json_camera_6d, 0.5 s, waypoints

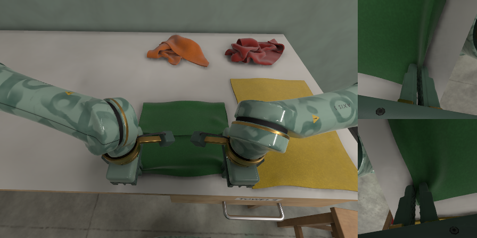R 119 132 410, 0 58 81, 2 -81 58, 8. L -105 128 414, 1 58 82, -2 82 -58, 4. Base. Head 0 54. Camera 1227, 0 -58 -81
{"right": {"position": [0.119, 0.132, 0.410], "rotation": [-1.000, -0.017, 0.010, 0.020, -0.815, 0.580], "gripper": 0.008}, "left": {"position": [-0.105, 0.128, 0.414], "rotation": [1.000, 0.014, -0.020, -0.023, 0.818, -0.575], "gripper": 0.004}, "base": [0.000, 0.000, 0.000], "head": [-0.001, 0.948]}

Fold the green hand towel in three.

{"right": {"position": [0.123, 0.100, 0.387], "rotation": [-1.000, -0.019, 0.010, 0.021, -0.765, 0.644], "gripper": 0.005}, "left": {"position": [-0.102, 0.098, 0.390], "rotation": [1.000, 0.017, -0.016, -0.023, 0.772, -0.635], "gripper": 0.002}, "base": [0.000, 0.000, 0.000], "head": [-0.001, 0.950]}
